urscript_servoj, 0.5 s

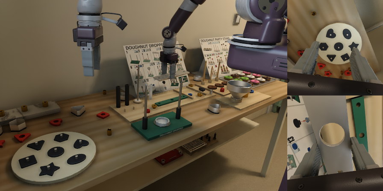R joints -13 74 -3 74 -7 36 -58, 544 -89 132, 0 -7 -100, -97 23 -1, 58. L joints 40 36 17 85 0 42 0, 406 479 297, 0 1 -100, -64 77 0, 61. Torso joints 877. Base. Camera -141 841 480, 63 -68 -38, -72 -69 3
servoj([-0.2345, 1.2950, -0.0459, 1.2944, -0.1166, 0.6197, -1.0122]) # right
rq_move(98) # right
servoj([0.7004, 0.6238, 0.2885, 1.4918, -0.0014, 0.7292, -0.0080]) # left
rq_move(90) # left
set_torso([0.877])
set_base([0.000, 0.000, 0.0000])

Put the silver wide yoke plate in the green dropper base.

servoj([-0.4552, 1.0231, -0.0137, 1.5294, -0.0743, 0.6269, -0.8145]) # right
rq_move(130) # right
servoj([0.6994, 0.6227, 0.2889, 1.4928, -0.0014, 0.7276, -0.0070]) # left
set_base([0.000, 0.000, -0.0001])
